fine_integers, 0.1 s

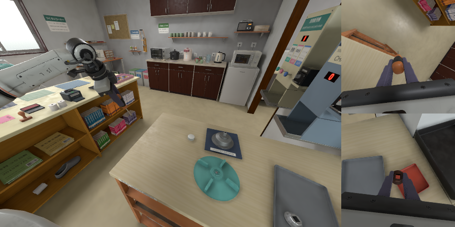R 475 -493 91, 47 -30 -83, -54 -84 0, 29. L 529 463 264, 43 9 -90, 70 59 40, 28. Base. Camera 152 34 532, 77 32 -56, 38 -92 0
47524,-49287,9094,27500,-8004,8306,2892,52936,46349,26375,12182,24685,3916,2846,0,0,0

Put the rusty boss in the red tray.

45649,-52654,8751,27064,-8694,8273,0,51460,51397,27181,11379,25447,4993,1851,2,-2,-3
